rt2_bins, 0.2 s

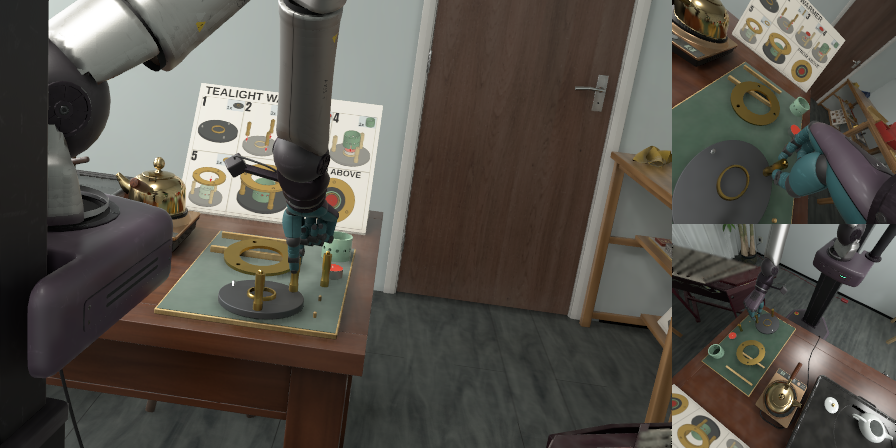R 558 -151 858, 6 0 -100, 100 0 6, 5, tips 15 33 125, 16 62 125, 7 45 63, -10 43 56, -22 42 51. Camera -585 -377 1271, 95 14 -28, 18 -98 11

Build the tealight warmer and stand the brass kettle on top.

0 128 128 128 128 128 128 222 128 124 128 127 131 128 128 129 130 128 127 131 128 127 130
